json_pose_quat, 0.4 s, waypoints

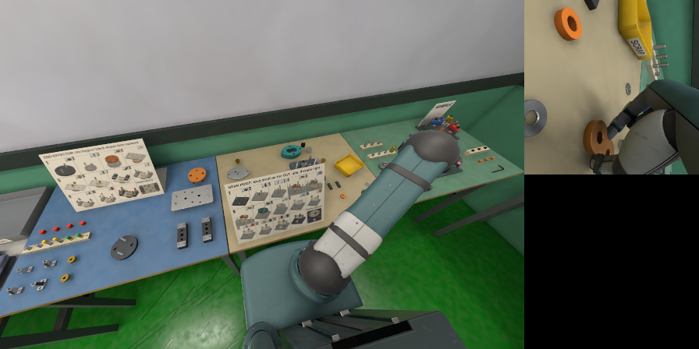R 310 -462 14, -22 -49 -84, 91 -41 0, 12, tips 15 28 124, 16 65 125, 6 44 63. Base. Camera 13 158 818, 59 -12 -80, -20 -98 0
{"arm": {"position": [0.310, -0.462, 0.014], "rotation": [0.152, 0.807, 0.520, -0.236], "gripper": 0.012, "thumb": [0.015, 0.028, 0.124], "index": [0.016, 0.065, 0.125], "middle": [0.006, 0.044, 0.063]}, "base": [0.000, 0.000, 0.000]}

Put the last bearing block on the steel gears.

{"arm": {"position": [0.310, -0.464, 0.014], "rotation": [0.090, 0.869, 0.457, -0.170], "gripper": 0.000, "thumb": [0.016, 0.034, 0.123], "index": [0.017, 0.058, 0.124]}}
